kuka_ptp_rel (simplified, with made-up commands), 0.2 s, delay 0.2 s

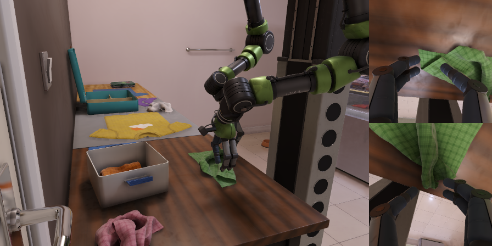R joints -27 -38 107 41 -76 74, 139 -113 56, 0 0 -100, 49 -87 0, 45, tips 0 -32 145, 12 31 147, -12 30 146. L joints -16 -27 105 41 -69 97, 269 97 72, 0 0 -100, 4 -100 0, 36, tips 0 27 146, 12 -26 147, -12 -26 147. Torso joints 793. Base. Camera 627 792 425, -31 -91 -28, -95 32 1

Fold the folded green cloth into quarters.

R: PTP_REL {A1 6.63, A2 4.44, A3 -2.00, A4 0.14, A5 -0.66, A6 2.90}
R: GRIP(45.3)
L: PTP_REL {A1 -0.06, A2 0.03, A3 -0.01, A4 -0.02, A5 0.02, A6 0.07}
L: GRIP(36.1)
